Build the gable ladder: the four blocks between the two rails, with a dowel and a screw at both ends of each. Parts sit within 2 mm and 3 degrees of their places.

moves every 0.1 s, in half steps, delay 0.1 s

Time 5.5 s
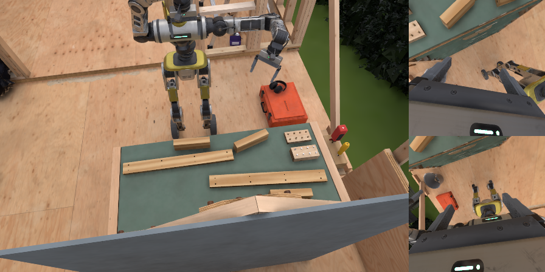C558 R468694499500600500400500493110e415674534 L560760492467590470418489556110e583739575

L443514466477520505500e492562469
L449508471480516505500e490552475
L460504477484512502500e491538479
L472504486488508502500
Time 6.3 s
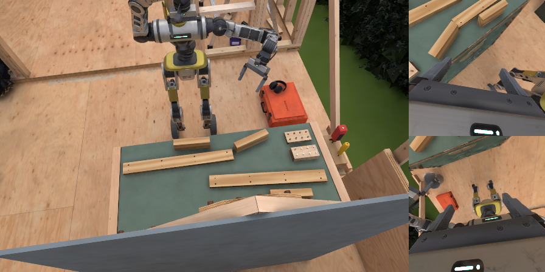C558 R468694499500600500400500493110e415674534 L543764482457580458430500572110e580756567

hold
hold
R504502499501502496500
R510504499505506489500
R518504498509510481500
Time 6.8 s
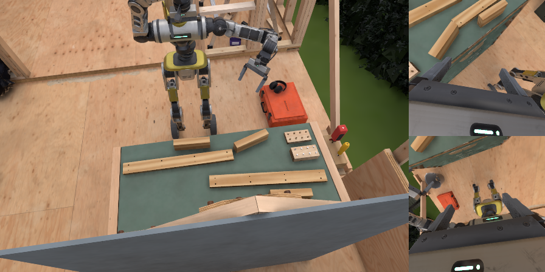C558 R468695499502600501400502494110e415674534 L543764482457580458430500572110e580756567

R526504498514514474500
R532502500520520467500e474502486
R538496499525526460500e466502485
R542486500532532455500e459504480
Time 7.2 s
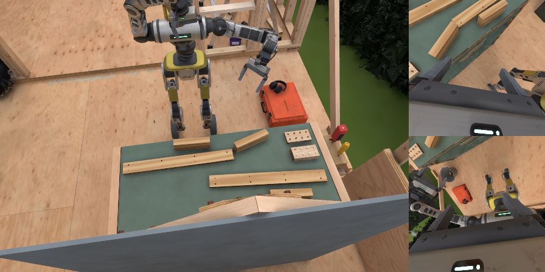C558 R474695499523597511403523507110e410675531 L543764482457580458430500572110e580756567

R546476498543538449500e452508474
R546462494555546446500e446510473
R540446486565552444500e440514474
R531430475577554445500e436518473
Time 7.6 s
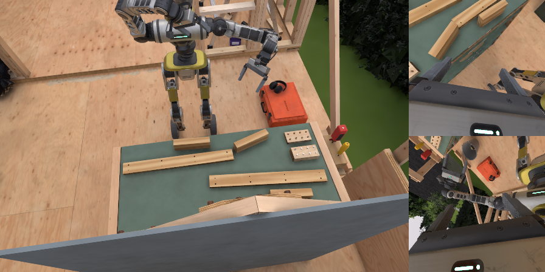C558 R484689498562574527425546547110e401676526 L543764482457580458430500572110e580756567

R516418457589556445500e432524473
R499412436604558447500e430528474
R478414412614556448500e428532478
R456424389622554449500e427536480
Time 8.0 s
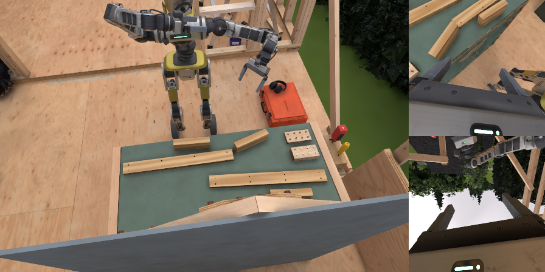C558 R486672487594521527470516594110e387681521 L543764482457580458430500572110e580756567

R435446370631550451500e427540484
R417474356636544451500e428542488
R402508348640540450500e430544492
R392546352640536450500e433546495
